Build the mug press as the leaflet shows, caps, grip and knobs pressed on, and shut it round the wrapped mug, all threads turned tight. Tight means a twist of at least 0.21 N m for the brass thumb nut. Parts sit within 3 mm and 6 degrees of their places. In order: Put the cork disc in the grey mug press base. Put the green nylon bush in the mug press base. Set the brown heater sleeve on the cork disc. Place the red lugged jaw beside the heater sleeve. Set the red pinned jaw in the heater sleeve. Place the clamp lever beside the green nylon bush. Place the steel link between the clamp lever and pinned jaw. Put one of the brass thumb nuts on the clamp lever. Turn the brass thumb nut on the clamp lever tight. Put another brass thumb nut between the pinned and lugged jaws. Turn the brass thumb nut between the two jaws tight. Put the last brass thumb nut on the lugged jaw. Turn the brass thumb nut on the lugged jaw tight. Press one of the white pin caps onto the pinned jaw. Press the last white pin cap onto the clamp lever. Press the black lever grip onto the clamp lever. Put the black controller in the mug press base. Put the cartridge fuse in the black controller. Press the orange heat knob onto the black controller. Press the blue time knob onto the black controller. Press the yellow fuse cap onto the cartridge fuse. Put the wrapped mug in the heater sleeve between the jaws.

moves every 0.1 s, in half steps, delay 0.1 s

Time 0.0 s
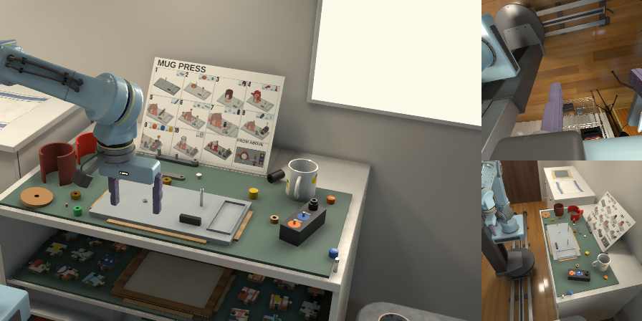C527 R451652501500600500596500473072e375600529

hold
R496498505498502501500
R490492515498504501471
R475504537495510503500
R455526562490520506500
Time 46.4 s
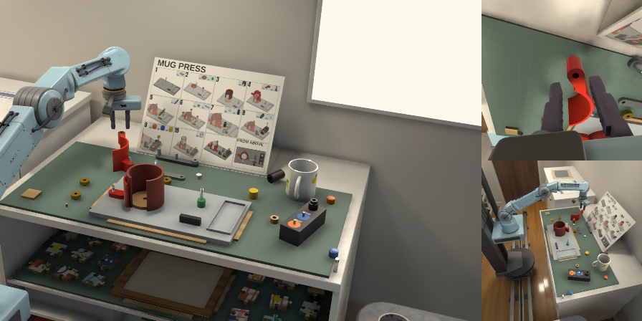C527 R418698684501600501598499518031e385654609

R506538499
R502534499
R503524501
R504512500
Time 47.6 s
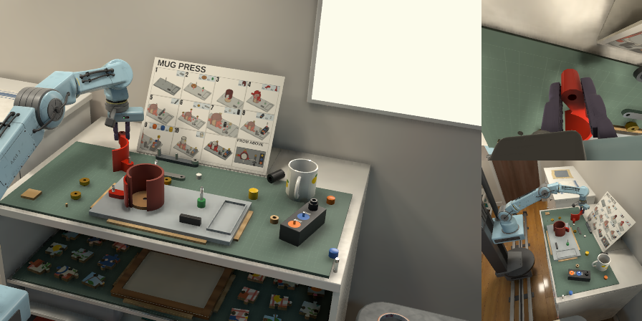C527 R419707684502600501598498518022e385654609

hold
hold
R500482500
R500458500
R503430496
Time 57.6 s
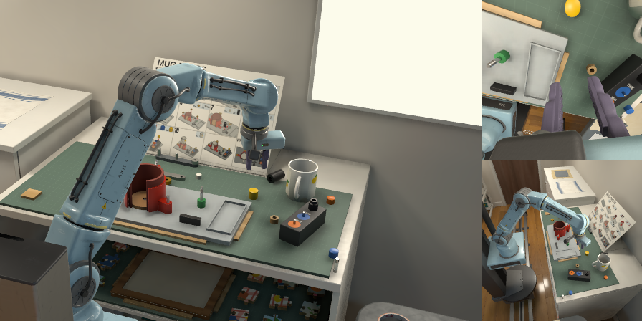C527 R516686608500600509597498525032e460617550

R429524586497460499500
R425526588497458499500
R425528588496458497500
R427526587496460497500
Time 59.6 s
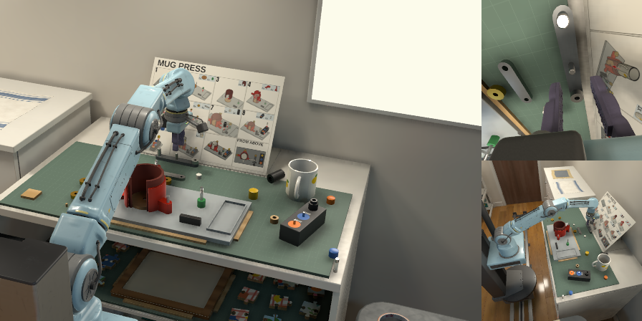C527 R465709670501600500531499595032e446655592

R498546501
R502536503
R502522503
R501508502
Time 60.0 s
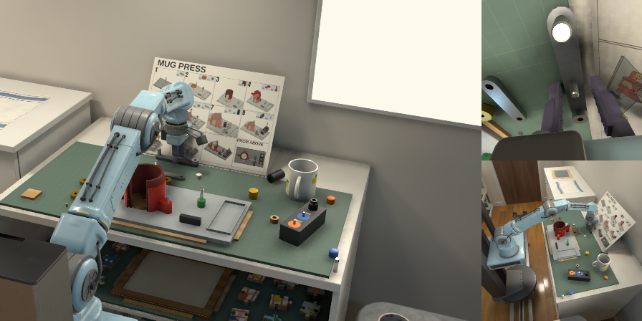C527 R465717671502600501532499595032e446656592

hold
hold
R500502500500500500469
hold
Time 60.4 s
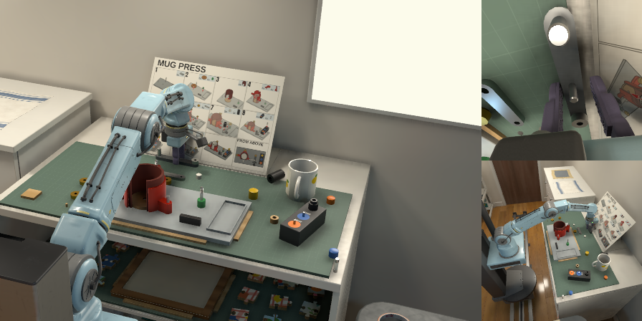C527 R465718671502600501532499595029e446657592

hold
hold
hold
hold
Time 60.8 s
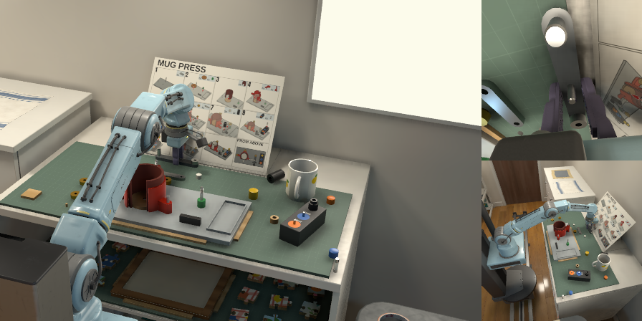C527 R465718671502600501532499595021e446657592

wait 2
R500478500
R500454500
R498424501
R500406500500502500500
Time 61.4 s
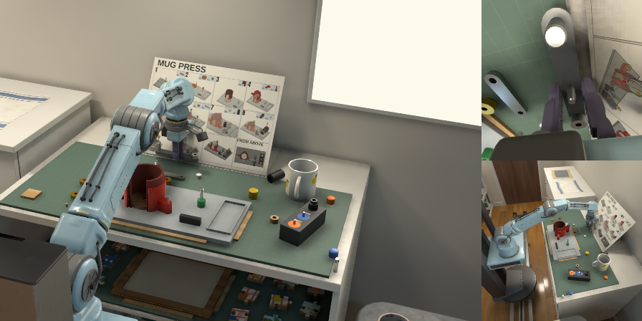C527 R465712671502600501532499595021e446656592

R502404495500512500500
R504422486498524501500
R506452478498540501500
R509476467500554500500
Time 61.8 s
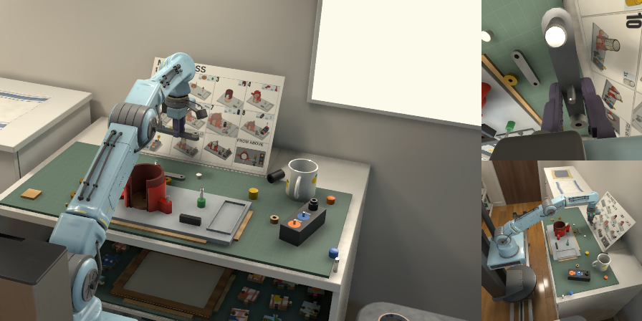C527 R465693668502600500549499587021e445652590

R511492462500562500500
R510498460498568501500
R510500460497568499500
R511500459499568498500
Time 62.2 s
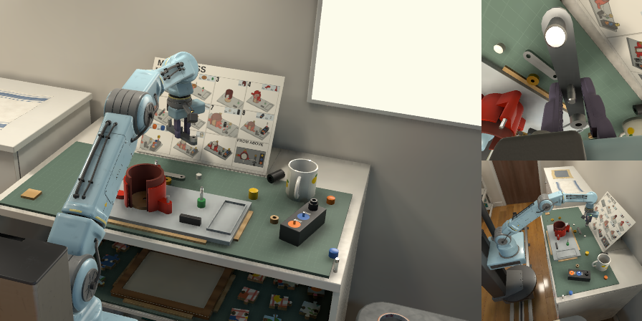C527 R468692660501600499584499554021e444640583

R511500459499568498500
R510500460500566500500
R508500461500566500500
R510500460497568499500
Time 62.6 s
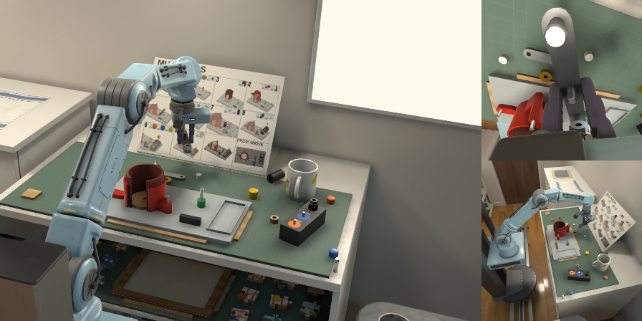C527 R470692652501600500599499513021e442633578

R511500459497568499500e479476482
R510500460500568500500
R510498460500568500500
R511500462499566498500
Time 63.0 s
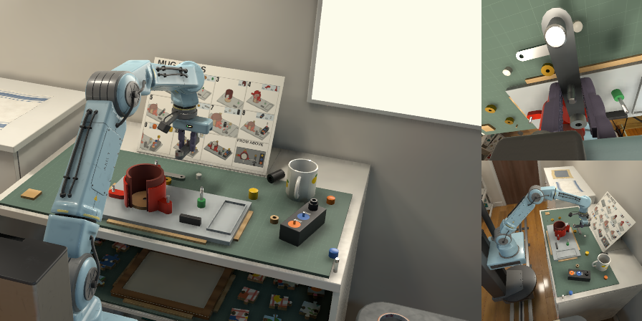C527 R472693643500600499593500462021e438627573

R511500462499566498500
R510500460500566500500
R510500460500568500500
R511500462498566501500
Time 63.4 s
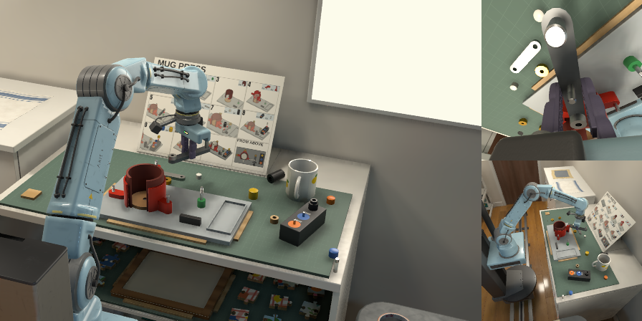C527 R474693635499600500563500422021e435623569

R511500462498568501500
R512500461499566498500
R508500461499566498500
R510500460500568500500
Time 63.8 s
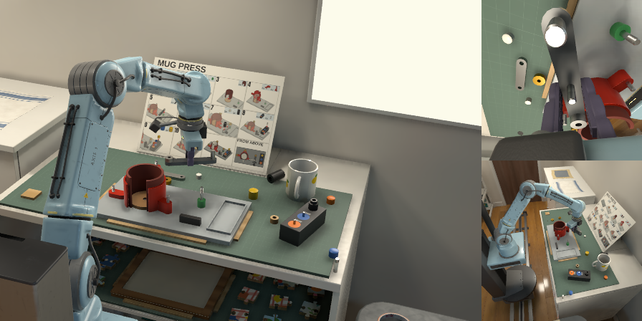C527 R476693626499600500517500401021e431619565

R511500459500568500500
R510498460500566500500
R510500460500566500500
R512502461499568498500
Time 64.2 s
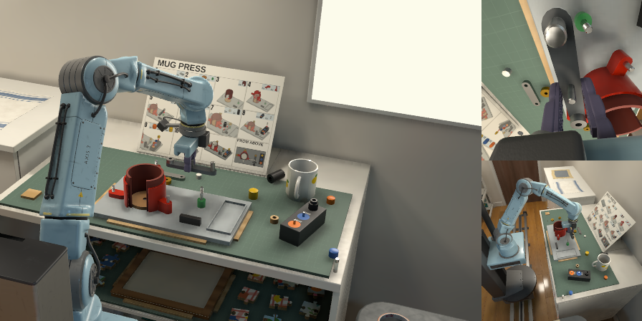C527 R479694616499600501461500408021e427616561

R511500459499568498500
R510498460500568500500
R511500462500566500500e478498498
R511500462500568500500
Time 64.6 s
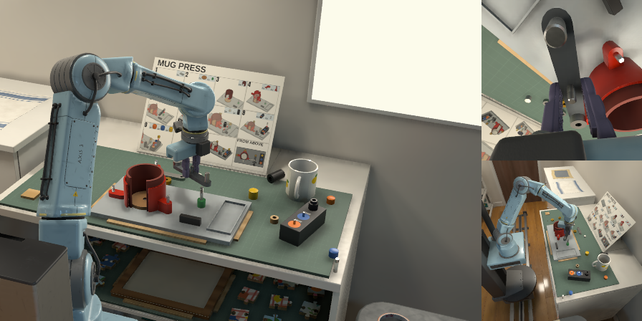C527 R481694608500600501421500439021e423615560

R510500460499568498500
R511500459499566498500
R510500460500568500500
R510500460500568500500
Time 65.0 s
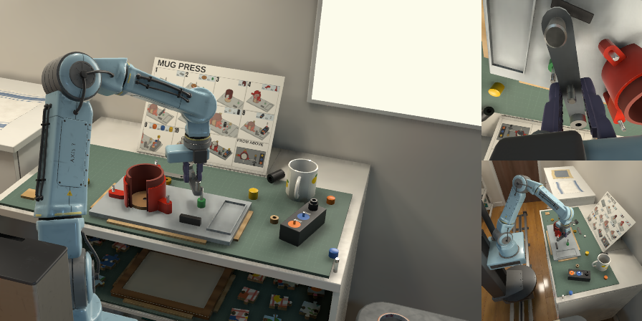C527 R483695600500600501402501480021e419615560

R511500462500562500500
R509502467500554500500
R506510478500536500500
R503516489499518498500
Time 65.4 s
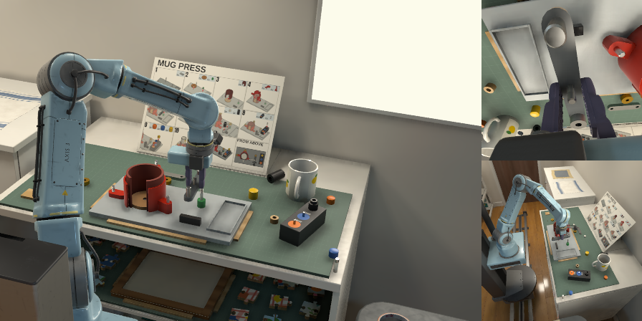C527 R485695593500600501403500524021e416616561

R503512496499506498500
hold
R500500500
hold
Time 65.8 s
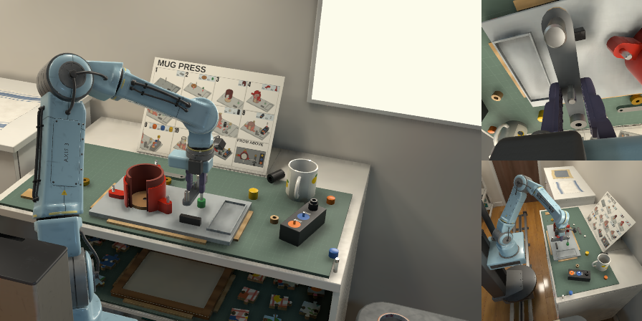C527 R485697592501600500404501528021e415617562

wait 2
R500502500
R499506498501500502500
R499510498
R499510498
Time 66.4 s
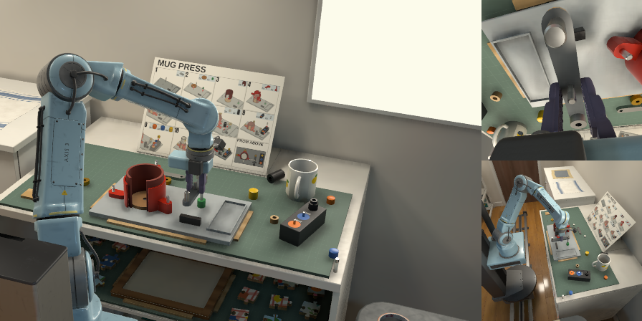C527 R485698592500600501404500528021e415617563

R497510499
R499510498
R499510498
R500510500
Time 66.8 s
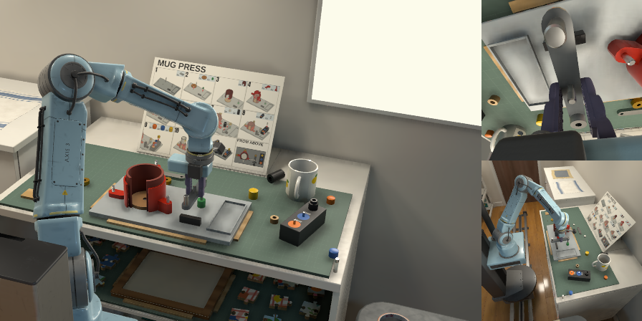C527 R485700592500600501404500528021e415618563

R500508500
R500504500
R500498500
R500498500498500501500
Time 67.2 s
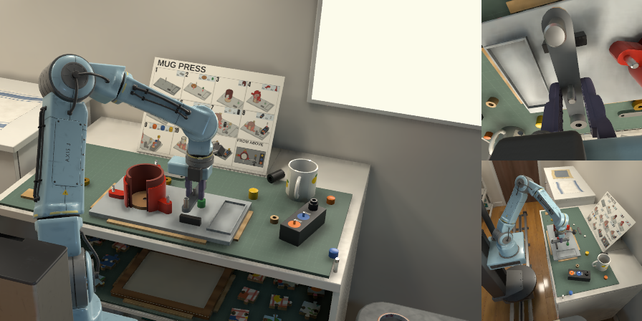C527 R485702592500600502404500528021e416618564

hold
R500500500
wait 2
R497500499
R496500500498500501500
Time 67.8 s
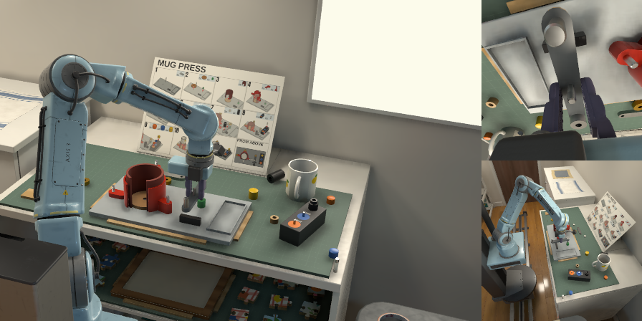C527 R485702592500600501404500528021e416618564

R496502500497500502500
R498506501
R500500500500500500500
hold
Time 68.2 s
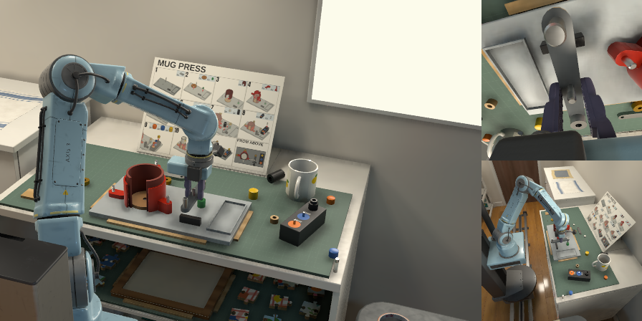C527 R484702592499600500404500528021e416618565

hold
hold
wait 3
R500498500498500501500
hold
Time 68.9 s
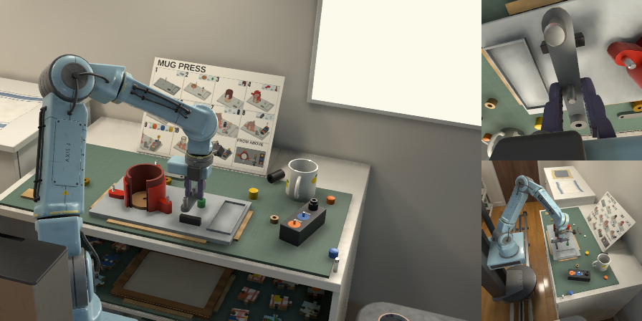C527 R484702592500600500404500528021e415618564

R500502500498500501500
hold
R499504498
R499506498
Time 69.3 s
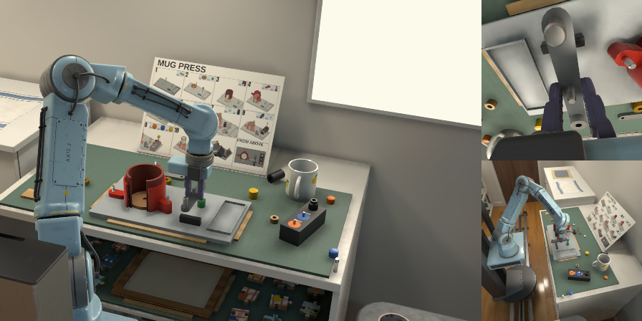C527 R484702592499600499404499528021e416619565

hold
hold
hold
R499514498
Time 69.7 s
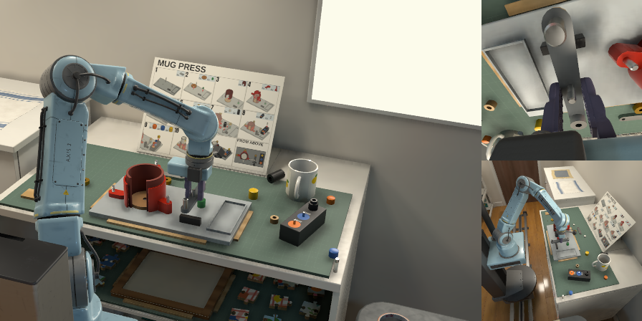C527 R484703592499600499404500528021e416619565

R499528498
R499534498
R499532498
R499524498
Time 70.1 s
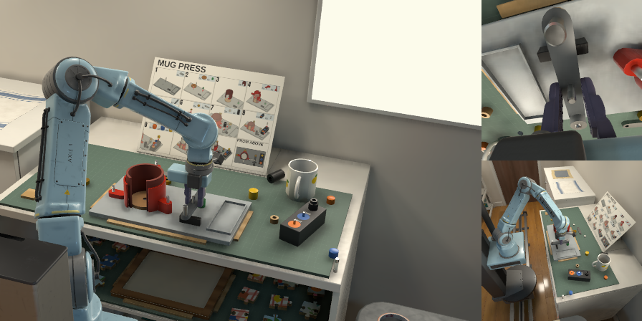C527 R484709592499600499404499528021e417621569

R499514498
hold
hold
hold
R500500500500500500500
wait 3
R500500500500500500510
